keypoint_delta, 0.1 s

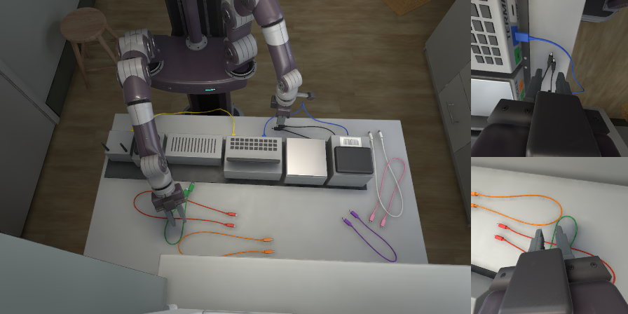R -210 1046 243, 22 81 -54, -94 3 -33, 26. L 150 1043 628, -1 100 0, 13 0 99, 30. Base. Camera 1139, -2 91 41, 100 2 0

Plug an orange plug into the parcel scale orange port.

R481522473503492490504491488 L500500500 B500500500
